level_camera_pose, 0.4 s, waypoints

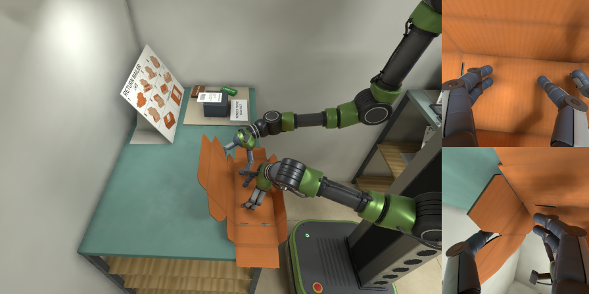R 33 743 598, -43 52 -74, 90 30 -31, 60, tips 0 -40 145, 12 37 146, -12 37 146. L 78 764 487, -49 87 -4, 2 6 100, 75, tips 0 47 145, 12 -46 147, -12 -46 146. Base. Camera 1646, -1 73 69, 100 2 0
R508686399457552426590530469060t500500500i500500500m500500500 L519691372451587496502506600075t500500500i500500500m500500500 B500500500

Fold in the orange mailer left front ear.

R514688397457552426590530469060t500501500 L520694371452588496503506600075t500501500m500502502
